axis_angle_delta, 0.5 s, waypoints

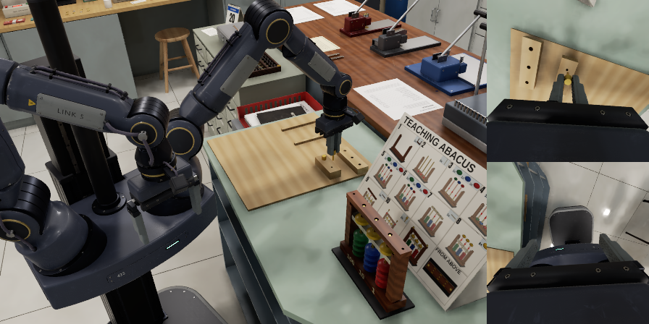R 308 16 1040, 0 0 -100, 0 -100 0, 110. L 177 644 846, 0 0 -100, -10 -99 0, 14. Base. Camera 927 -244 1613, -67 48 -57, 63 77 -9

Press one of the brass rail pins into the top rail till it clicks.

right position: 0.0 0.0 0.0; rotation: 0.85 -0.53 0.03 0.1
left position: 13.1 -7.5 11.5; rotation: 0.01 -0.02 -1.00 8.0; gripper: 0.0
base: 0.0 0.0 0.0
